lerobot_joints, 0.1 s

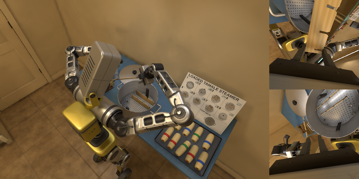R joints 134 48 -109 115 -40 60 -98, 356 -59 360, 1 59 -81, -40 -74 -54, 26. L joints 101 59 -89 117 154 -75 43, 280 94 323, -50 -68 -54, 5 -64 77, 55. Torso joints 472. Base. Camera -181 -513 1109, 47 43 -77, 66 -75 -2
{"right_j1.pos": 134.1, "right_j2.pos": 47.7, "right_j3.pos": -109.0, "right_j4.pos": 115.1, "right_j5.pos": -40.3, "right_j6.pos": 60.0, "right_j7.pos": -98.0, "right_grip.pos": 23, "left_j1.pos": 100.8, "left_j2.pos": 59.4, "left_j3.pos": -89.0, "left_j4.pos": 117.0, "left_j5.pos": 153.6, "left_j6.pos": -75.2, "left_j7.pos": 42.9, "left_grip.pos": 50, "t1.pos": 471.8, "forward.pos": 0.0, "left.pos": 0.0, "turn_left.pos": 0.0}

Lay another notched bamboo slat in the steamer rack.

{"right_j1.pos": 131.7, "right_j2.pos": 43.3, "right_j3.pos": -109.8, "right_j4.pos": 117.3, "right_j5.pos": -39.1, "right_j6.pos": 47.1, "right_j7.pos": -92.9, "right_grip.pos": 23, "left_j1.pos": 100.7, "left_j2.pos": 59.5, "left_j3.pos": -89.0, "left_j4.pos": 117.1, "left_j5.pos": 153.5, "left_j6.pos": -75.1, "left_j7.pos": 42.7, "left_grip.pos": 41, "t1.pos": 473.0, "forward.pos": 0.0, "left.pos": 0.0, "turn_left.pos": 0.0}
